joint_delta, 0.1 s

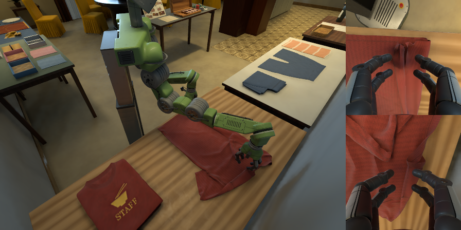R joints 45 28 58 15 43 -126 56, 473 -599 888, -1 -3 -100, 54 -84 2, 35, tips 18 -26 146, 18 26 146, -18 25 146, -18 -25 147. L joints -51 -28 86 56 62 -151 -34, 317 -99 870, 0 0 -100, 84 53 0, 45, tips 18 30 147, 18 -31 147, -18 -31 147, -18 30 147. Torso joints 651. Base. Camera 20 -947 1694, 14 69 -71, 98 -21 -2

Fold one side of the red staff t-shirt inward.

R509526461499502512571495t500503499i500496499m500496499r500505498 L500496515489502498502501t500500500i500500500m500500500r500500500 T496 B500500500
